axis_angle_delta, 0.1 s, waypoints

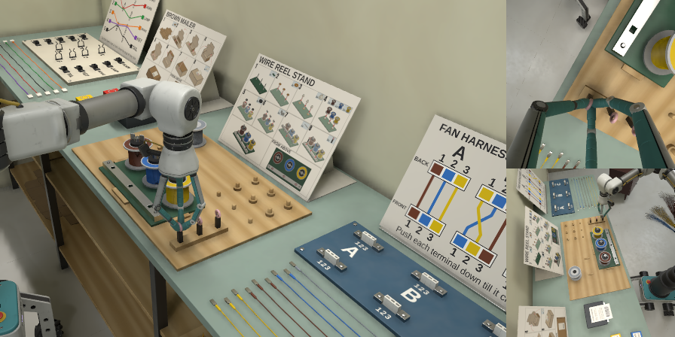R 545 -429 65, 0 1 -100, 97 24 0, 0, tips 0 -7 198, 5 4 198, -3 4 198. Base. Camera 295 -1312 747, 37 78 -50, 91 -40 5

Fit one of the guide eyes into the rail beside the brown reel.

position: 0.0 0.0 1.8; gripper: 1.3; thumb: 0.0 1.5 -0.6; index: -1.8 -1.1 -0.9; middle: 1.8 -1.2 -0.9
base: 0.0 0.0 0.0
